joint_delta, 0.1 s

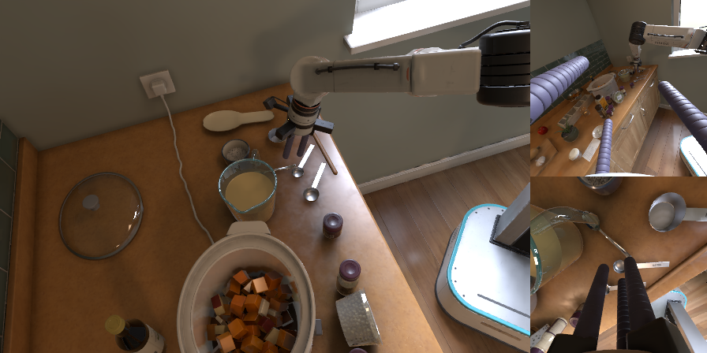R joints 118 23 -69 94 93 -61 -50, 355 -794 87, 15 -17 -97, -72 -70 1, 28. L joints 143 47 37 93 55 -82 99, 584 105 504, -12 -99 -7, -99 13 -11, 116. Torso joints 823. Camera 911 -486 923, -45 -33 -83, -48 87 -9

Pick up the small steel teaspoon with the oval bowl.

R461549517405463454568500 L500500500499500499501500
